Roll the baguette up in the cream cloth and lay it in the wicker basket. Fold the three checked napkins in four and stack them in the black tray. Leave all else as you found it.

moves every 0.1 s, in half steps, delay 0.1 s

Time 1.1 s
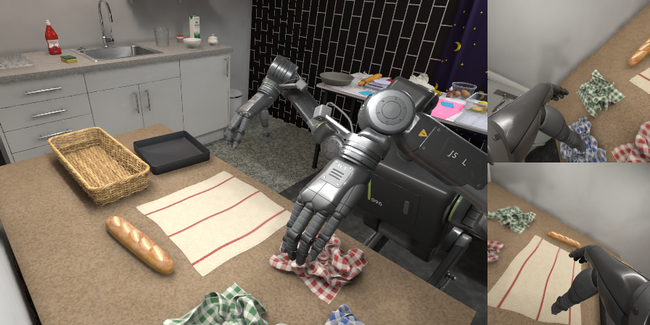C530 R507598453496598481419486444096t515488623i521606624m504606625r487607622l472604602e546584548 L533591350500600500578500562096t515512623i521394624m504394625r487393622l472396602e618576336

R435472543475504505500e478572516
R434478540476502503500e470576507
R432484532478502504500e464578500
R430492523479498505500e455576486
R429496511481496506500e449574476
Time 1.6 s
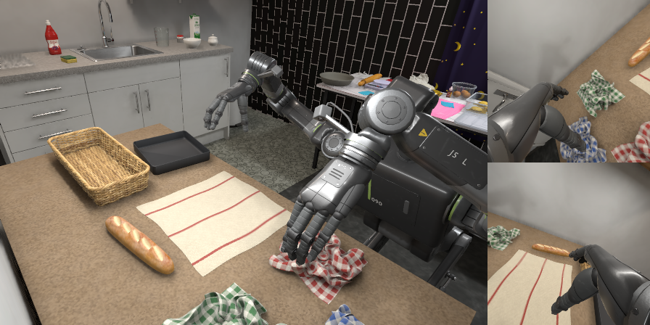C530 R491592462493592461418472450096t515488623i521606624m504606625r487607622l472604602e540602551 L533591350500600500578500562096t515512623i521394624m504394625r487393622l472396602e618576336

R430498496481494506500e444568465
R434498480486492506500e439558453 Le496500503
R433500464490490506500e435546442
R434496444494486508500e428532425
R433500425499484506500e428518413
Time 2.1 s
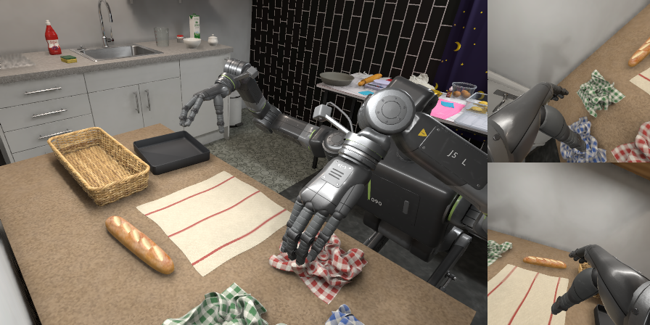C530 R473592460491585448422462450096t515488623i521606624m504606625r487607622l472604602e527617542 L533591350500600500578500562096t515512623i521394624m504394625r487393622l472396602e618576336

R429508410504486502500e428504400
R423524404509488496500e435494395
R424542403514490489500e445488393
R432550404519490489500e455480396
R447546406524492492500e465472397
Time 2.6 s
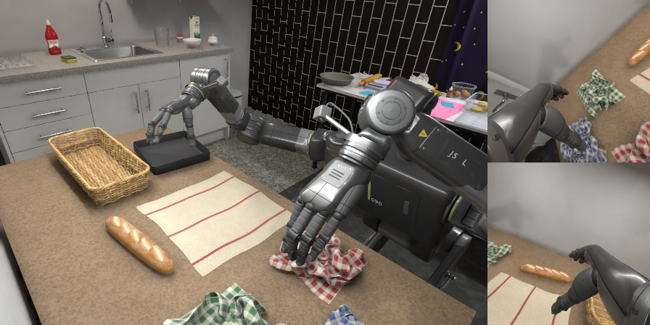C530 R455597439500587451429466439096t515488623i521606624m504606625r487607622l472604602e510618517 L533591350500600500578500562096t515512623i521394624m504394625r487393622l472396602e618576336

R459540409527492496500e473466399
R470532417528494499500e480460402
R477526427527494500500e490460410
R485516438526496502500e496454417
R491510448527496505500e500454421
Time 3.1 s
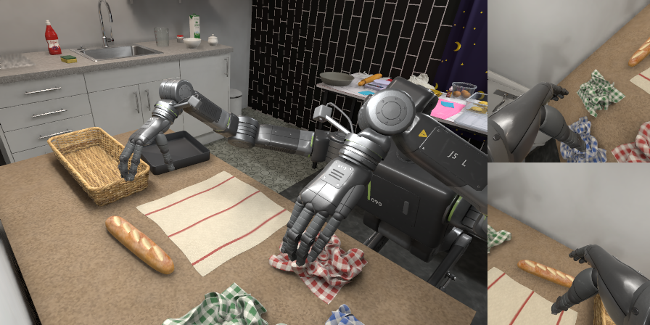C530 R445607418507596472432484428096t515488623i521606624m504606625r487607622l472604602e504609493 L533591350500600500578500562096t515512623i521394624m504394625r487393622l472396602e618576336

R495504457526498507500e506462431
R496498464521498506500e508464437
R498492474519500507500e510466446
R500490482517500506500e511468456
R502490487512500506500
